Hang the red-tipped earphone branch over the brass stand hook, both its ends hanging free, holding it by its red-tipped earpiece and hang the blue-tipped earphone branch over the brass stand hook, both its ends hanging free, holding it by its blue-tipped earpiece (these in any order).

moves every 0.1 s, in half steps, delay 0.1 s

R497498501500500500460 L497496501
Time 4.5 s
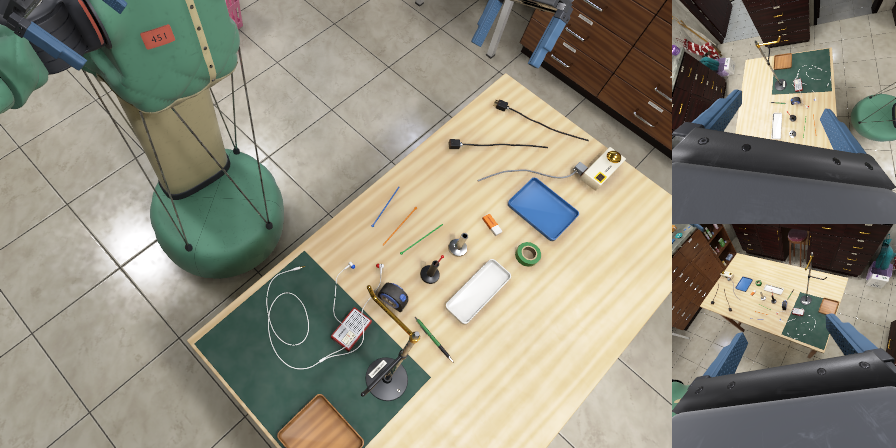C563 R426640394573563475474492404110e314675334 L575661411462567436445539574110e591707541

R508510501502502501460
R523530501504508502460
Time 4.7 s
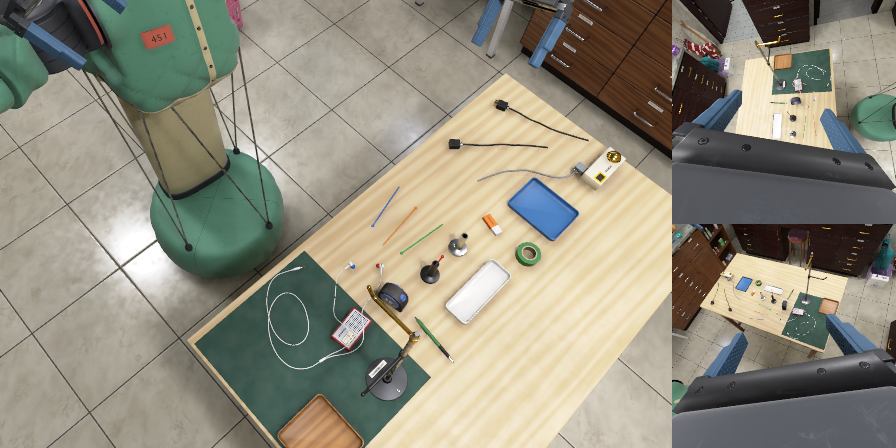C563 R427641394573564475474493404105e315675334 L575661411462567436445539574110e591707541

R540552502506512502460 L497498501
R552566501505516504461
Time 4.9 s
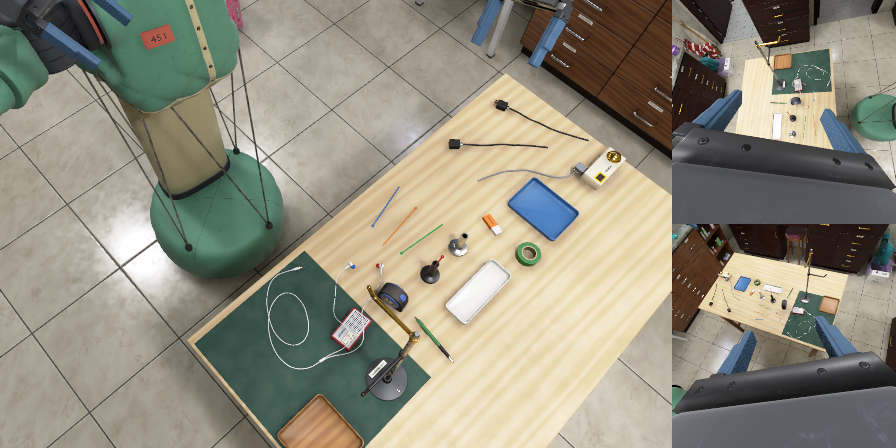C563 R431646394571565473470494405065e318676332 L575661411462567436445539574110e591707541

R561576500507518505500
R565582502507520505500
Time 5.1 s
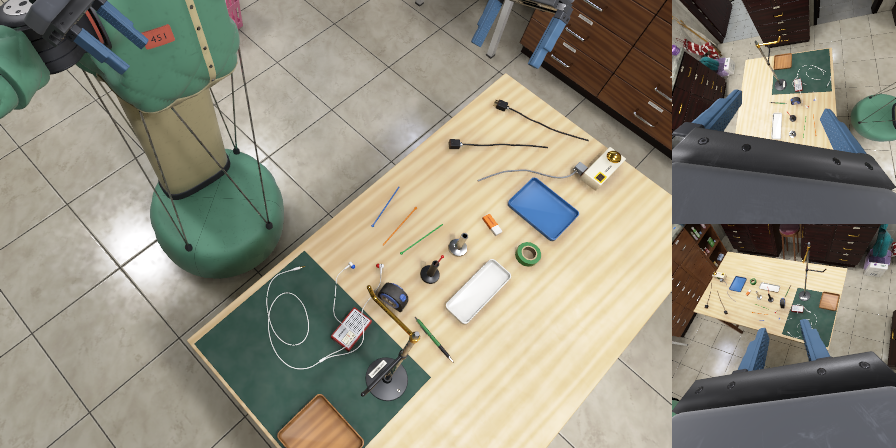C563 R436652394569566471465495406044e321676331 L575661411462567436445539574110e591707541

R566584503507520505500
R566584503507520505500
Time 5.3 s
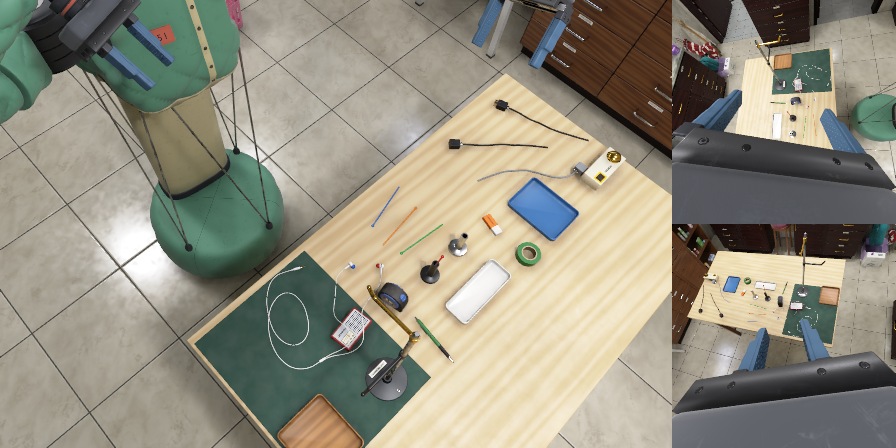C563 R443661394566568468459497409044e328676329 L575661411462567436445539574110e591707541

R562582503509520504500e581520485
R562580503509520504500e581524485
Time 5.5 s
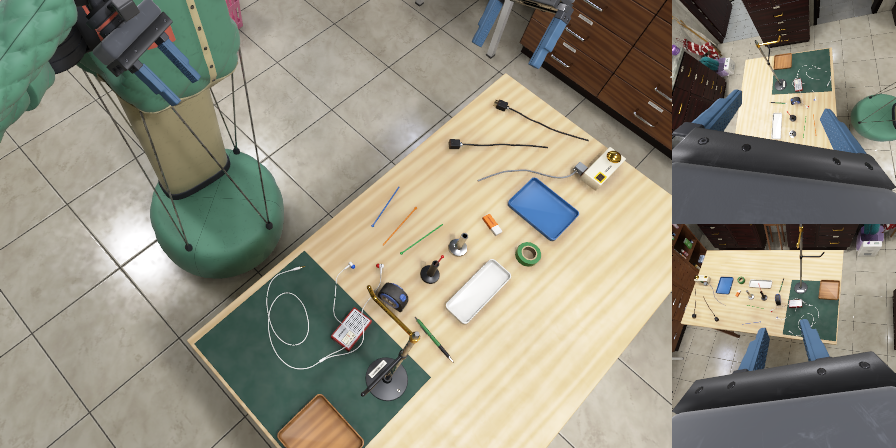C563 R452672394561571465450499413044e341678326 L575662411462567436445539574110e591707541

R563580501507518505500e583530486
R565582502507518505500
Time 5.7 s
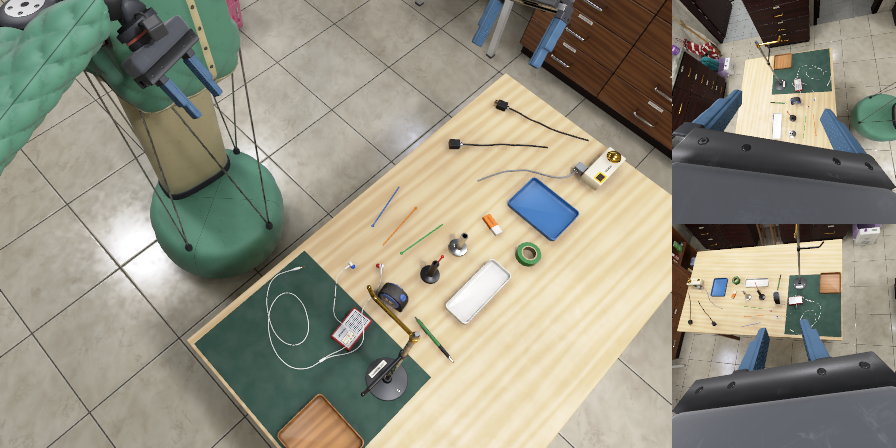C563 R459681394557573463445500417044e350680325 L575661411462567436445539574110e591707541

R565582502507518503500e579532493
R565582502507518503500e563510497
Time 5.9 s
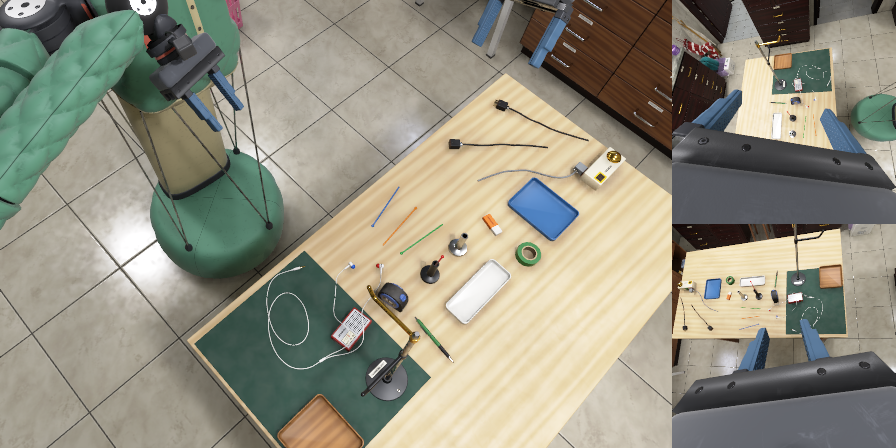C563 R467690394553575461439502421044e359683324 L575661411462567436445539574110e591707541

R563580501507518503500e565508502
R563582501507520505500e576522500
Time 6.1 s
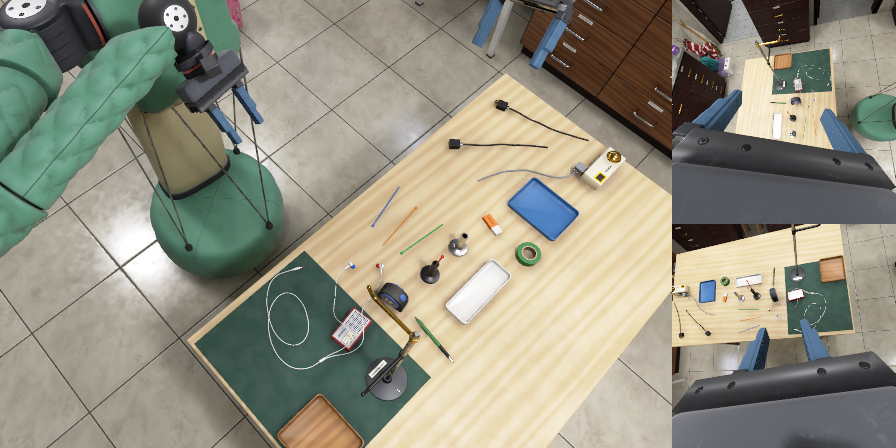C563 R472697394550576460435503424044e362682324 L575662411462567436445539574110e591707541

R562584503508522506500e583530504 L495496502
R562582503508522506500e572510505
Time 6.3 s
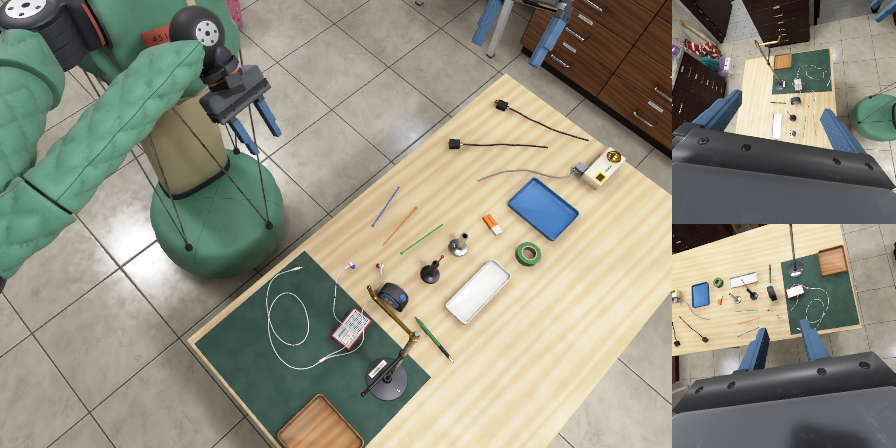C563 R481708394544579458428503431044e375684325 L575661411462567436445539574110e591707541

R563580501509520504500e571512511
R563580501509520504500e574530510
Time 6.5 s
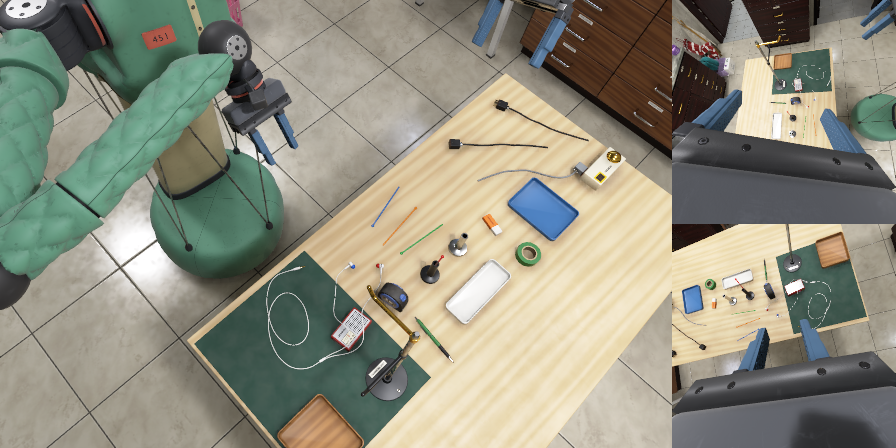C563 R486715394540581457424504435044e378684325 L575662411462567436445539574110e591707541

R565584502508520506500
R563580501507520505500
